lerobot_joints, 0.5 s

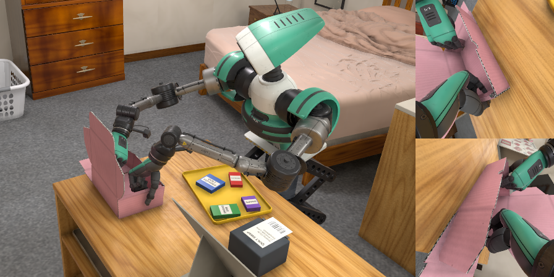R joints 77 35 -55 86 65 -52 -53, 703 -92 839, 62 -10 -77, 17 99 1, 0, tips 5 38 122, 18 48 122, 6 45 59, -10 43 55, -22 41 51. L joints 93 29 -66 79 65 -79 -41, 670 120 855, 32 44 -84, -27 89 36, 2, tips 15 -37 122, 15 -63 124, 7 -45 64, -10 -43 57, -21 -41 52. Torso joints 132. Base. Camera 1216 1119 1717, -53 -69 -49, -82 57 7
{"right_j1.pos": 77.3, "right_j2.pos": 34.8, "right_j3.pos": -55.3, "right_j4.pos": 86.2, "right_j5.pos": 64.5, "right_j6.pos": -52.3, "right_j7.pos": -52.7, "right_grip.pos": 0, "right_thumb_x.pos": 5.5, "right_thumb_y.pos": 38.0, "right_thumb_z.pos": 122.5, "right_index_x.pos": 17.5, "right_index_y.pos": 47.6, "right_index_z.pos": 122.4, "right_middle_x.pos": 6.5, "right_middle_y.pos": 45.2, "right_middle_z.pos": 58.6, "right_ring_x.pos": -10.1, "right_ring_y.pos": 43.3, "right_ring_z.pos": 55.5, "right_little_x.pos": -21.9, "right_little_y.pos": 41.4, "right_little_z.pos": 50.9, "left_j1.pos": 92.8, "left_j2.pos": 28.8, "left_j3.pos": -65.9, "left_j4.pos": 79.0, "left_j5.pos": 64.8, "left_j6.pos": -79.1, "left_j7.pos": -40.5, "left_grip.pos": 2, "left_thumb_x.pos": 15.2, "left_thumb_y.pos": -37.4, "left_thumb_z.pos": 121.7, "left_index_x.pos": 15.4, "left_index_y.pos": -63.4, "left_index_z.pos": 123.8, "left_middle_x.pos": 6.5, "left_middle_y.pos": -44.9, "left_middle_z.pos": 63.7, "left_ring_x.pos": -10.1, "left_ring_y.pos": -42.5, "left_ring_z.pos": 57.2, "left_little_x.pos": -21.3, "left_little_y.pos": -41.2, "left_little_z.pos": 51.9, "t1.pos": 132.3, "forward.pos": 0.0, "left.pos": 0.0, "turn_left.pos": 0.0}

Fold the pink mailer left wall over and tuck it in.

{"right_j1.pos": 77.4, "right_j2.pos": 34.2, "right_j3.pos": -55.6, "right_j4.pos": 84.8, "right_j5.pos": 65.7, "right_j6.pos": -52.9, "right_j7.pos": -53.9, "right_grip.pos": 0, "right_thumb_x.pos": 17.0, "right_thumb_y.pos": 59.1, "right_thumb_z.pos": 115.3, "right_index_x.pos": 20.1, "right_index_y.pos": 35.8, "right_index_z.pos": 116.9, "right_middle_x.pos": 6.6, "right_middle_y.pos": 45.1, "right_middle_z.pos": 62.4, "right_ring_x.pos": -10.2, "right_ring_y.pos": 43.6, "right_ring_z.pos": 55.2, "right_little_x.pos": -21.2, "right_little_y.pos": 40.6, "right_little_z.pos": 51.1, "left_j1.pos": 88.7, "left_j2.pos": 33.5, "left_j3.pos": -62.0, "left_j4.pos": 81.4, "left_j5.pos": 70.8, "left_j6.pos": -71.0, "left_j7.pos": -40.0, "left_grip.pos": 0, "left_thumb_x.pos": 17.2, "left_thumb_y.pos": -50.8, "left_thumb_z.pos": 116.8, "left_index_x.pos": 18.0, "left_index_y.pos": -50.8, "left_index_z.pos": 119.7, "left_middle_x.pos": 6.5, "left_middle_y.pos": -45.1, "left_middle_z.pos": 63.6, "left_ring_x.pos": -10.1, "left_ring_y.pos": -43.4, "left_ring_z.pos": 55.9, "left_little_x.pos": -21.3, "left_little_y.pos": -42.2, "left_little_z.pos": 50.9, "t1.pos": 130.8, "forward.pos": 0.0, "left.pos": -0.1, "turn_left.pos": 0.0}
